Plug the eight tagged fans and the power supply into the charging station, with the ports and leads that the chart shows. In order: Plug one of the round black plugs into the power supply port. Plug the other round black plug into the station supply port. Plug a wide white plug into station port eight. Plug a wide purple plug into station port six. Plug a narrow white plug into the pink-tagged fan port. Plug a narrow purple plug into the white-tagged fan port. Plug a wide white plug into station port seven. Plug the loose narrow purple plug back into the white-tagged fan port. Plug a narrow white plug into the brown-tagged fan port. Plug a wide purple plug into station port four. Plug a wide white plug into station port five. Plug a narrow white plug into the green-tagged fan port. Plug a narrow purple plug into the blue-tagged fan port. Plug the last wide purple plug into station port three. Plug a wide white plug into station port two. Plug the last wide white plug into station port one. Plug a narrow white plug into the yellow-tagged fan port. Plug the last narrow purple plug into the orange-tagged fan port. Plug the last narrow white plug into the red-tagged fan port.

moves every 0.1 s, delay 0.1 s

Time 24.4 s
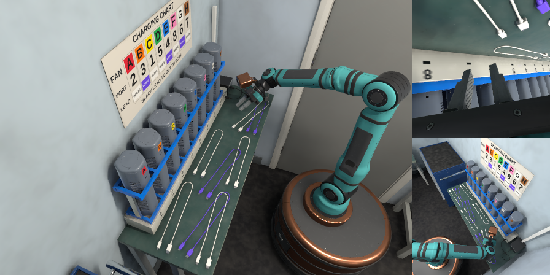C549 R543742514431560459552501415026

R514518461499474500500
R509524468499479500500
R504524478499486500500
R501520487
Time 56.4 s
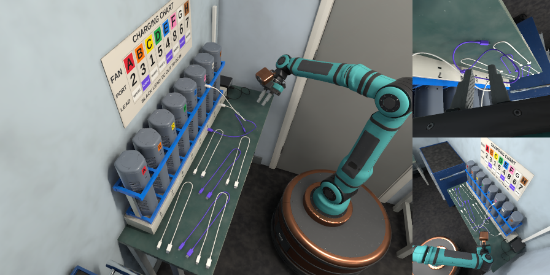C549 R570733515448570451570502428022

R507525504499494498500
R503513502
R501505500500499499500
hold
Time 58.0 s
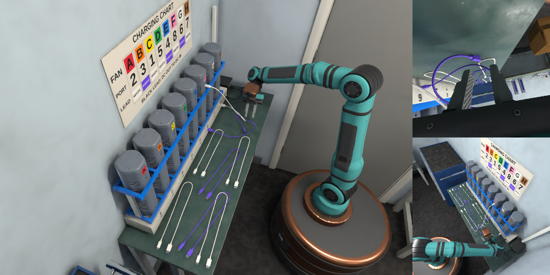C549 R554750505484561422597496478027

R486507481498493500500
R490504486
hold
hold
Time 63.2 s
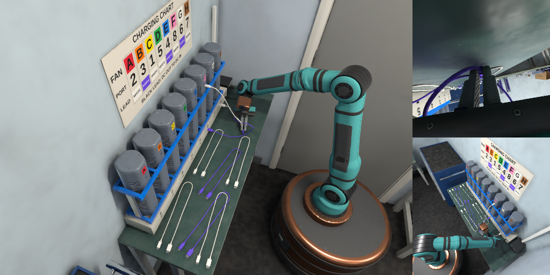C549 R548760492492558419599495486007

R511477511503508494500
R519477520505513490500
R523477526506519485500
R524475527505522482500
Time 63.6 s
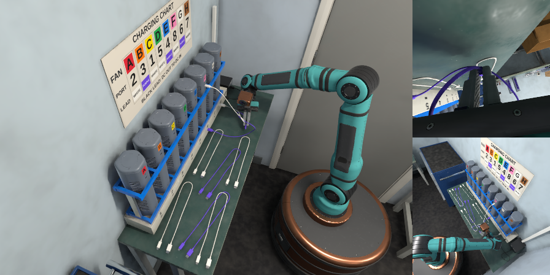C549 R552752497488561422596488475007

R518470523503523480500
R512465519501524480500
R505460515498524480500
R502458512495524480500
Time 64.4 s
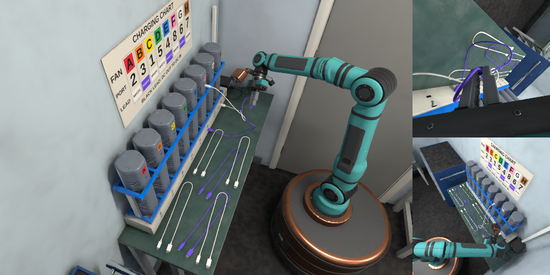C549 R558726510476565428551446433007

R489461503484525488500
R487462502483525490500
R485464501482525492500
R483466500482525494500
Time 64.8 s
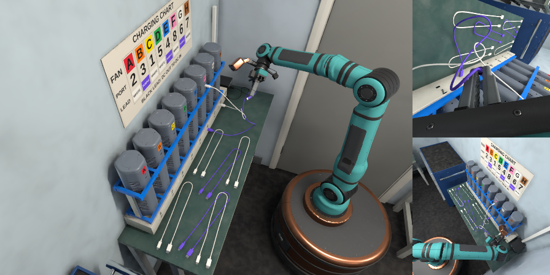C549 R553711511460554426517425436007

R481468499481525496500
R479469499481526498500
R478471498481526500500
R477472497481526501500
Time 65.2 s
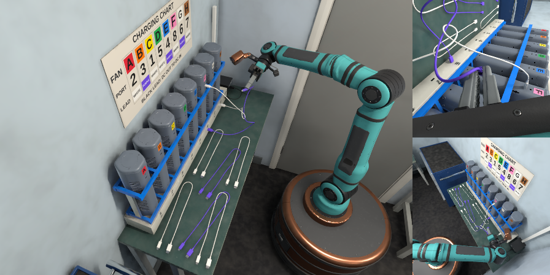C549 R546702511442541430498413451007

R476473496482526503500
R475474496482526505500
R473474496483527507500
R472475496484527508500
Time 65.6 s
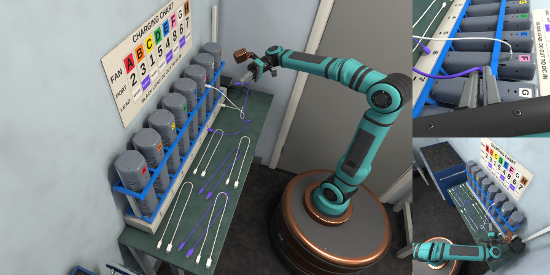C549 R538692511421523444490404475007

R471476497485527509500
R470478499487526510500
R466484503490521508500
R464490507493515506500
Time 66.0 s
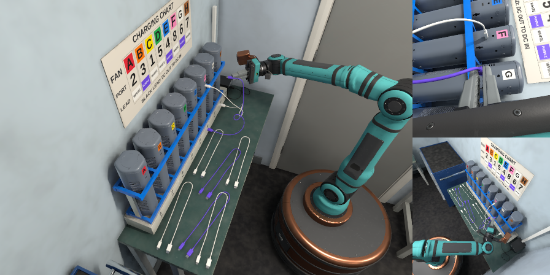C549 R525684510404504472497400497007

R468496509496508503500
R476499507499504502500
R487499503
hold
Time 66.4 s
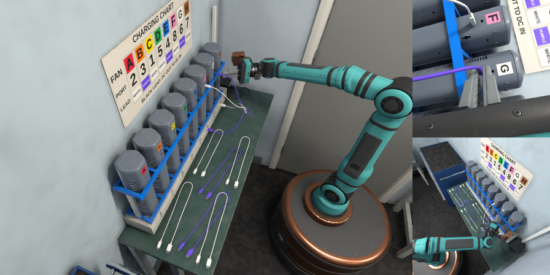C549 R516683513402500479499400501007

hold
hold
hold
hold
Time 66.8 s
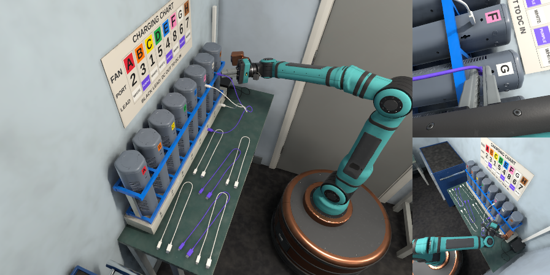C549 R515683513402500479500400500007

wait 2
R499499500
R496500501
R494500502
R494499502
R495498502
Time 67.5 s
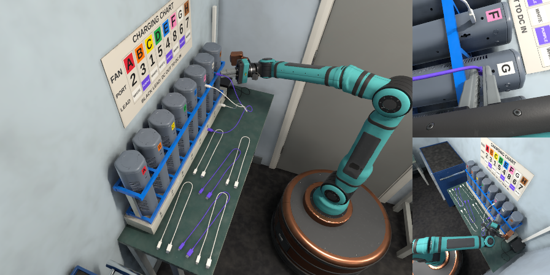C549 R514683514402500479499400500007

R495498501
R494498501
R494499501
R494499502
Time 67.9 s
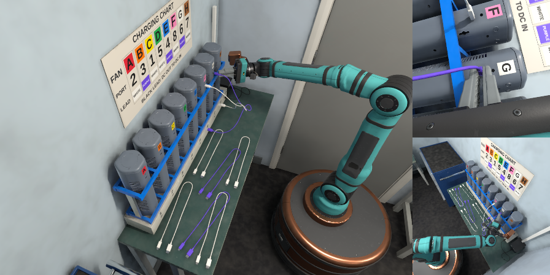C549 R512683515402500479500400500007

R494500502
R493500502
R492500503
R491500503
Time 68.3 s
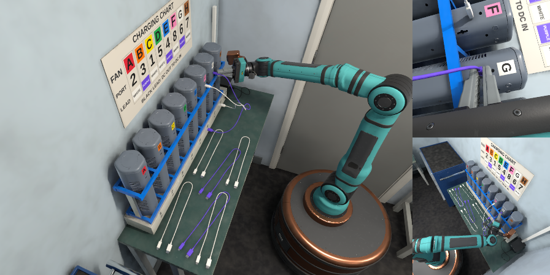C549 R510683515402500478500400500007

R500499499500500500500
hold
R501499499500502500500
hold
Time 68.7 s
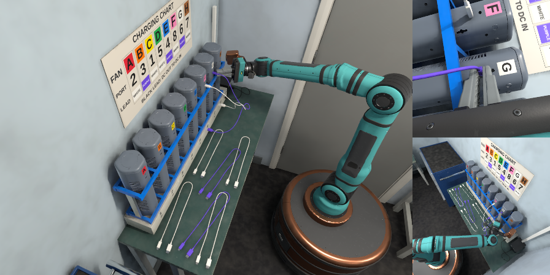C549 R510683516403499478501400500007

hold
R500499499
hold
R501500499
R503500498
hold
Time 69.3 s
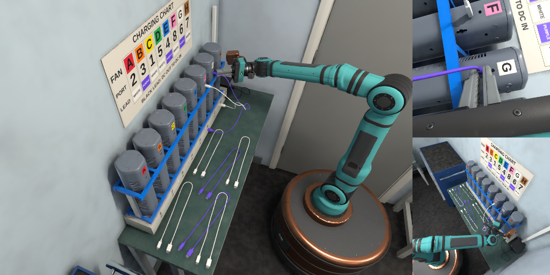C549 R510683516402500479500400500007

R502499499500501499500
R501499499
hold
hold
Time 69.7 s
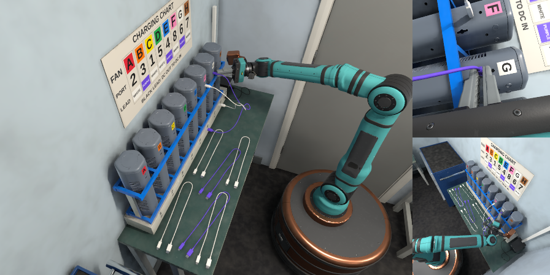C549 R510683515402500479500400500007

R501499499500500500519
hold
hold
hold
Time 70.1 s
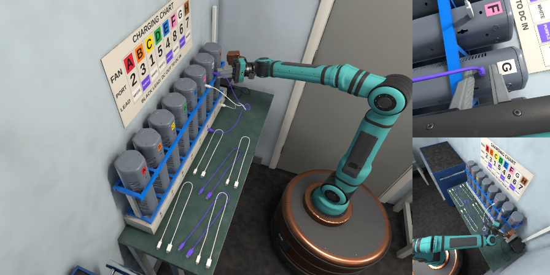C549 R510683515402500479500400500026

R504499499
R512498498501499499500
R522496494502497498500
R534493483505492496500
R540491470508487493500
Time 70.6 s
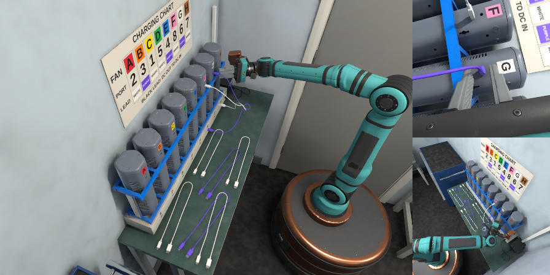C549 R514683515402501478499400500026

R537491455513481489500
R527495444516478487500
R516500438519476487500
R508505434521476489500
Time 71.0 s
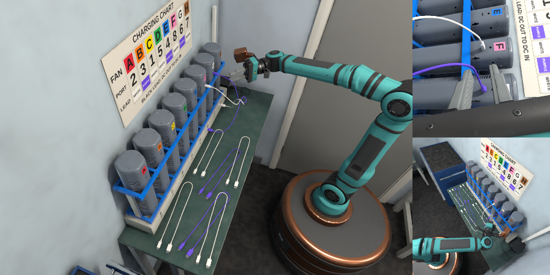C549 R527681499411519458488402482026

R501509433522476490500
R495514433523477492500
R489519434524478494500
R486522435524478497500
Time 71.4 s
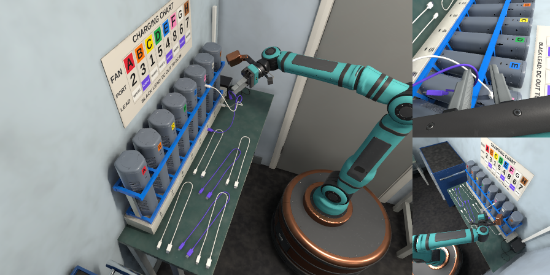C549 R526685476429542444486413453026

R484526436524478499500
R482529439524478501500
R479532442524478504500
R478535445523478507500
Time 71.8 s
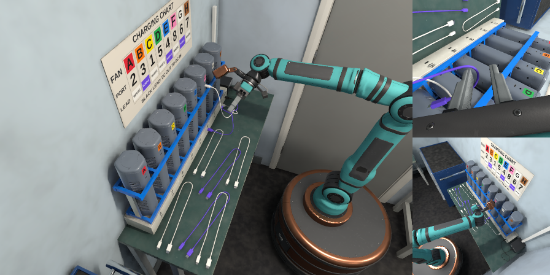C549 R521693456443559442499429430026

R477538449522478510500
R477540454520477512500
R477541459518477514500
R477543465516476515500
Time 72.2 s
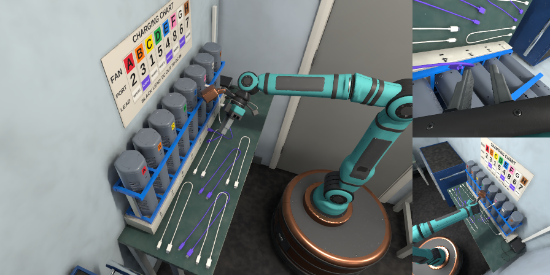C549 R513707438452569446527453416026

R477545472513476517500
R479546479510475518500
R480547487507474518500
R482546493504474518500
